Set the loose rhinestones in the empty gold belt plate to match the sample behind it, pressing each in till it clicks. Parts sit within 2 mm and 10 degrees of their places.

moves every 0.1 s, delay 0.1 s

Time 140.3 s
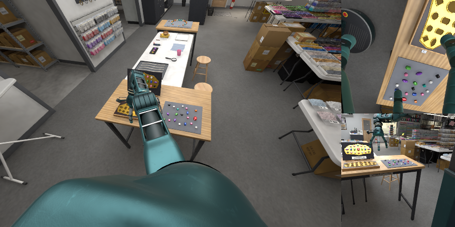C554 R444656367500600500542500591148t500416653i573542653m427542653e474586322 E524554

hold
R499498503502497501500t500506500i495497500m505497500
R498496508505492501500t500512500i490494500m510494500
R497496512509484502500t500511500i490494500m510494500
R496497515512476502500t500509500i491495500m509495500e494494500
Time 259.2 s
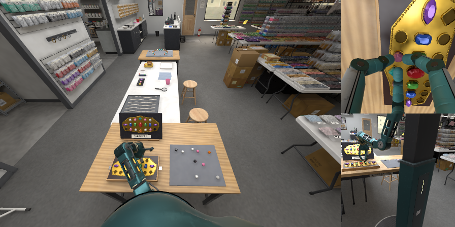C545 R446695335500600500454500411015t500485652i514508653m486508652e476649267 E481545

Rt500505500i496497500m504497500
R500501500t500505500i495497500m504497500
R500502500t500505500i495497500m505497500
R500505500t500505500i495497500m505497500
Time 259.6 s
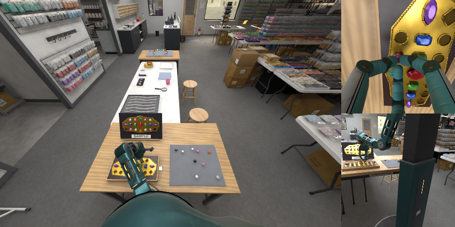C545 R446696335500600500454500411003t500491652i509505653m491505653e476649267 E481545

R500508500i495497500m505497500
R500509500t500506497i491495495m508495495
R500512500t500506496
R500512501
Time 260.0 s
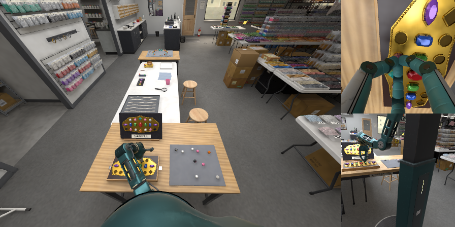C545 R446697336500600500454500411001t500493653i508505654m492505654e476649268 E481545

hold
hold
hold
R500503501t500502498i493496496m506497496
R501496501t500492500i502501498m497502498
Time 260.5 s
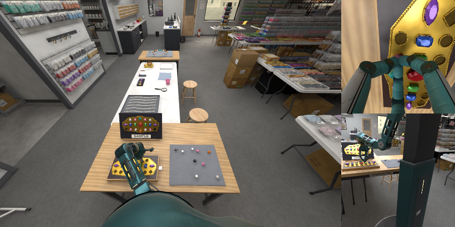C545 R446697336500600500454500411000t500493652i508505653m492505653e476649268 E481545

R506489502t500483501i514508500m486508500
R514485504t500479501i518510501m482510501
R530485506
R545487509500501500500
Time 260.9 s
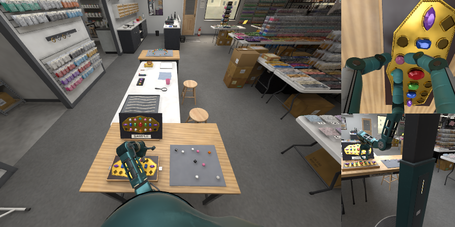C545 R453692336500600500454500411036t500473653i523513653m477513652e479649266 E481545

R554492513i503502500
R557496515500501500500
R557499515
R557500514500501499500
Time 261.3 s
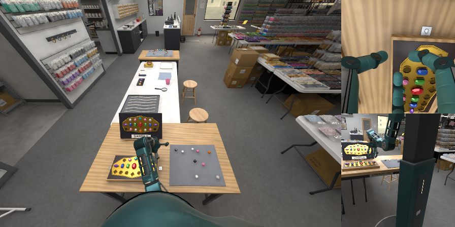C545 R476690342499600500453499412042t500471653i526515653m475515653e486650266 E481545

R558502514
R558504514501501499500
R557507514501501500500
R556510514
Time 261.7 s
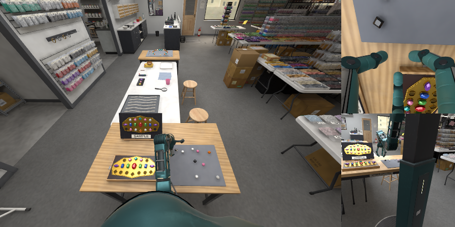C545 R497691347500600500452500412042t500471653i526515653m475515653e491650268 E481545

R553513514500501499500
R548517512
R534518509501501499500
R519517504
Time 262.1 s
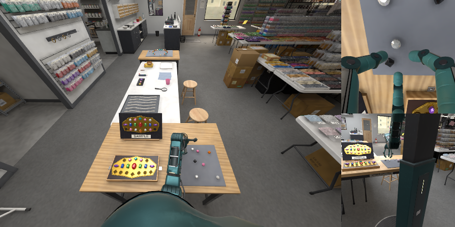C545 R519698353500600499451499413042t500471653i526515653m474515653e499648273 E481545

R507510501
R501504500
hold
hold
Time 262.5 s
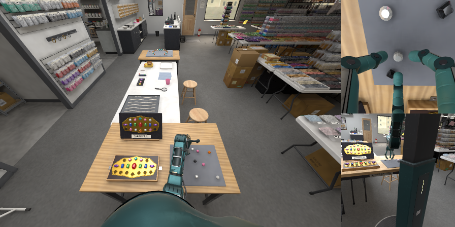C545 R521701353500600500451500413042t500471653i526515653m474515653e500648273 E481545

R500510500t500503500i497498500m503498500
R500519500t500509500i492495500m508496500
R499517500t500512500i489494500m511494500
R499509501t500512500i489494500m511494500
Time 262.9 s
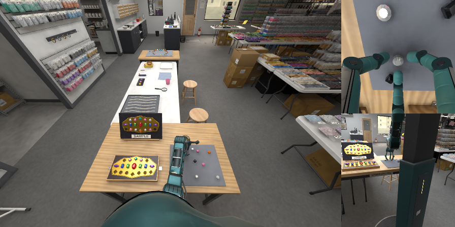C545 R521706353500600500451500413027t500479653i519511653m481511653e499648273 E481545

Rt500504499i494497498m505497498
Rt500502500i498499500m502499500
Rt500504498i495497497m505497497
Rt500509496i490494495m510494495
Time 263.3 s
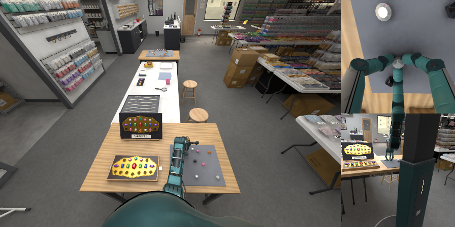C545 R521707353500600500451500413017t500484652i515508652m485508652e499648273 E481545

Rt500512494i485491492m515491492
Rt500511495
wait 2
R497491499
R490482498
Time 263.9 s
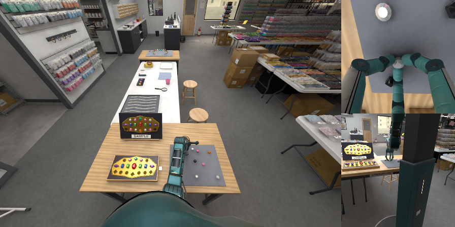C545 R521707353500600500451500413015t500485652i514508652m486508652e499648273 E481545

R475475496
R460474493500499500500
R448477490
R442482489499498501500
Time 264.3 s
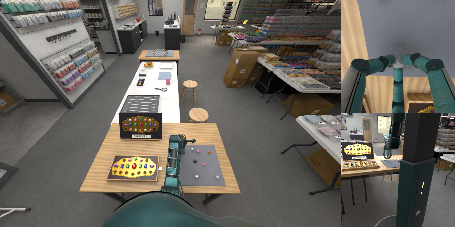C545 R509697351500600501451501413015t500485652i514508652m486508652e494650270 E481545

R439486489499498501500
R439490490
R439492490499499500500
R438494489499498500500
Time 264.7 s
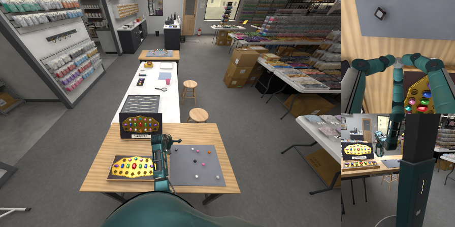C545 R484691347500600500453500412015t500485652i514508652m486508652e487650268 E481545

R438495489500498501500
R438497489500498501500
R438498489
R438500489499499500500
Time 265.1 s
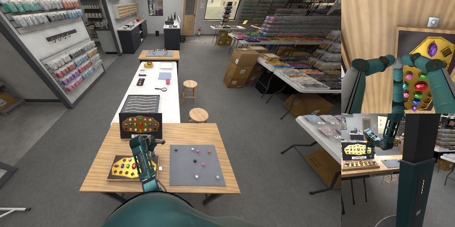C545 R461689343500600501455501411015t500485652i514508652m486508652e481649269 E481545

R438501489499498501500
R439502489500498501500
R441505489
R446507490500499500500
